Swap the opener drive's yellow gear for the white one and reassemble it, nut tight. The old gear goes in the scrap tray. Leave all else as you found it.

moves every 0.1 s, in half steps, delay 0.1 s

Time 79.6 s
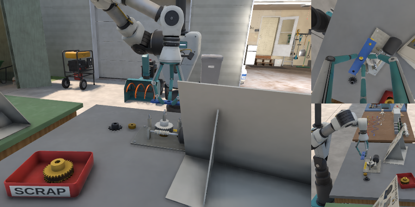C518 R514552423500600500478500402036t500474700i519512699m480512699e438446462

R479498417e501524480
R487518445
R494526470
R499520488
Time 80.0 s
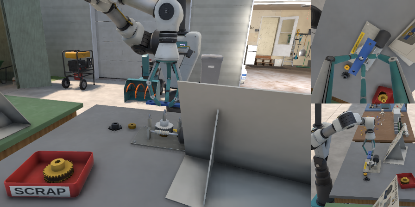C518 R511550411500600501478501402036t500473700i520512699m480512699e438449459

hold
hold
hold
hold
R502500502500502500500
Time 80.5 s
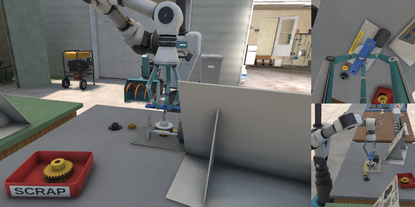C518 R510553409500600500478500402036t500473700i520512699m480512699e439450458

R502504502
R502512502
R504522500
R504530500
R504534502
